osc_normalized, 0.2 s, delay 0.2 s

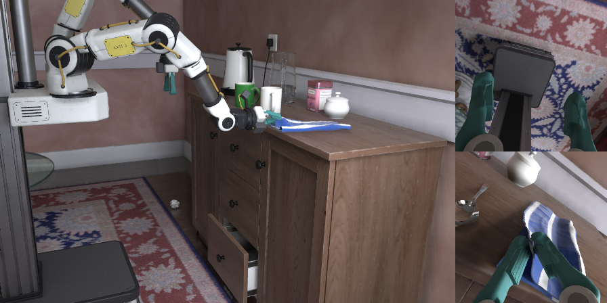R 668 -282 829, 100 6 -6, 9 -67 74, 1. L 401 26 895, 0 0 -100, 0 -100 0, 72. Camera -12 -1481 1109, 38 88 -28, 92 -39 1

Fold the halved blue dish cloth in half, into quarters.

[0.007, 0.002, 0.003, 0.000, 0.000, 0.000, 0.61, 0.000, 0.000, 0.000, 0.000, 0.000, 0.000, -1.00]
